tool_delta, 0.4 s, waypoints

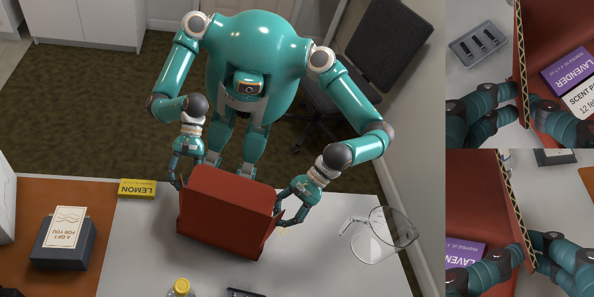R -19 809 537, -9 69 -72, -100 -2 10, 0, tips 0 -3 143, 12 9 146, -12 15 145. L 258 808 446, -49 78 -38, -59 2 81, 1, tips 0 10 145, 12 -8 147, -12 -8 145. Base. Camera 991, 9 76 65, 99 -12 0

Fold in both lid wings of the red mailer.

R500474502479500523500t500516491i500482492m500488495 L499536499491498511511t500509500i500493499m500490501 B500499501
